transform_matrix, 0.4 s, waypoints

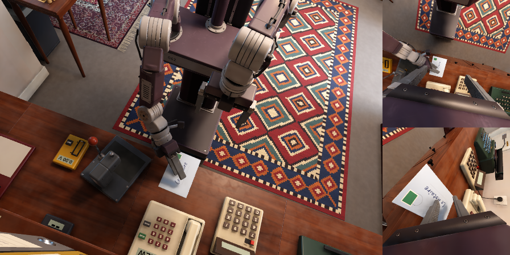R 557 77 35, 45 63 -63, 36 52 77, 40. L 452 129 348, 0 0 -100, 0 100 0, 110. Camera 822 94 948, -45 -4 -89, -33 94 13
right matrix: -0.815 0.363 0.451 0.557 0.579 0.520 0.628 0.077 -0.007 0.773 -0.634 0.035; gripper: 0.040
left matrix: -1.000 0.001 -0.003 0.452 0.001 1.000 0.000 0.129 0.003 0.000 -1.000 0.348; gripper: 0.110

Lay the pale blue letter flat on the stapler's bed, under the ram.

right matrix: -0.834 0.344 0.431 0.522 0.551 0.506 0.663 0.051 0.010 0.791 -0.612 0.041; gripper: 0.041
left matrix: -1.000 0.001 -0.001 0.452 0.001 1.000 0.000 0.129 0.001 0.000 -1.000 0.348
